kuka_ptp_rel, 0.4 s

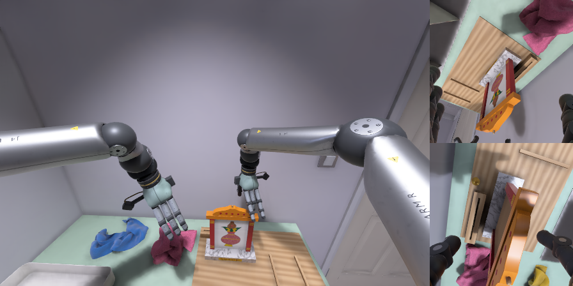R joints 120 22 -130 78 -70 35 -48, 620 -211 313, -3 1 -100, -99 -16 3, 85, tips 0 -56 145, 23 98 133, 0 47 146, -23 103 129. L joints 123 34 -107 107 -65 25 7, 531 82 385, 10 -28 -96, 95 33 0, 126, tips 0 76 145, 23 -74 147, 0 -74 147, -23 -74 147. Torso joints 776. Base. Camera 148 -12 782, 92 -12 -36, -13 -99 0

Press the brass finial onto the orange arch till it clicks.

R: PTP_REL {A1 -4.73, A2 4.63, A3 -3.65, A4 -8.17, A5 0.91, A6 0.18, A7 -33.58}
R: GRIP(57.0)
R: SET_thumb({thumb_x 0.0, thumb_y 9.2, thumb_z 0.1})
R: SET_middle({middle_x 0.0, middle_y -13.0, middle_z -0.1})
L: PTP_REL {A1 0.05, A2 0.03, A3 0.03, A4 0.06, A5 -0.03, A6 0.03, A7 0.04}
